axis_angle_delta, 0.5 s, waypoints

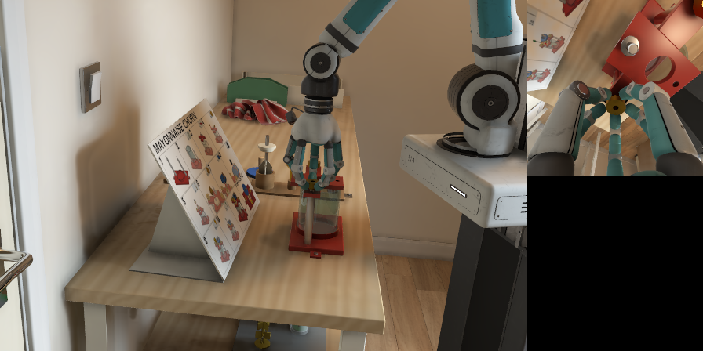R 365 -95 1008, 1 5 -100, -79 61 2, 30, tips 0 -23 145, 22 -7 146, 14 19 145, -14 19 145, -22 -7 145. Base. Camera 765 1011 1433, -24 -91 -34, -97 24 5

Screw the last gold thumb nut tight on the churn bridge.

position: -0.1 0.0 0.0; rotation: -0.39 0.05 0.92 7.4; gripper: 3.8; thumb: 0.0 -0.4 0.1; index: 0.4 -0.2 0.1; middle: 0.1 0.2 0.1; ring: -0.2 0.3 0.1; little: -0.4 -0.1 0.1
